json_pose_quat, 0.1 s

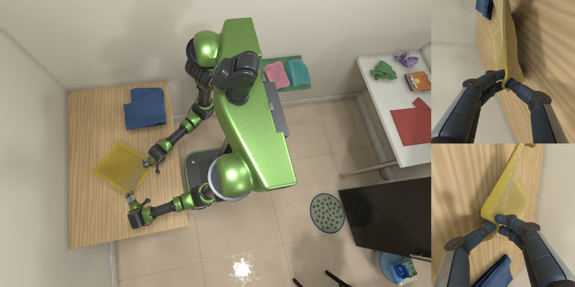R 452 -19 148, 69 2 -72, 72 3 69, 0, tips 0 -19 142, 12 -5 143, -12 -3 145. L 553 143 152, 36 -78 -52, -22 47 -86, 0, tips 0 9 144, 12 -2 146, -12 -3 146. Base. Camera 205 300 1524, -13 -27 -95, -98 18 9
{"right": {"position": [0.452, -0.019, 0.148], "rotation": [0.261, 0.644, 0.667, 0.267], "gripper": 0.000, "thumb": [0.000, -0.019, 0.142], "index": [0.012, -0.005, 0.143], "middle": [-0.012, -0.003, 0.145]}, "left": {"position": [0.553, 0.143, 0.152], "rotation": [0.106, -0.191, 0.850, -0.480], "gripper": 0.000, "thumb": [0.000, 0.009, 0.144], "index": [0.012, -0.002, 0.146], "middle": [-0.012, -0.003, 0.146]}, "base": [0.000, 0.000, 0.000]}

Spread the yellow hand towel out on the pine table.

{"right": {"position": [0.425, 0.003, 0.119], "rotation": [0.239, 0.653, 0.676, 0.245], "thumb": [0.000, 0.006, 0.130], "index": [0.012, -0.023, 0.132], "middle": [-0.012, -0.022, 0.132]}, "left": {"position": [0.524, 0.167, 0.120], "rotation": [0.104, -0.192, 0.855, -0.470], "thumb": [0.000, -0.021, 0.126], "index": [0.012, 0.023, 0.131], "middle": [-0.012, 0.021, 0.132]}}
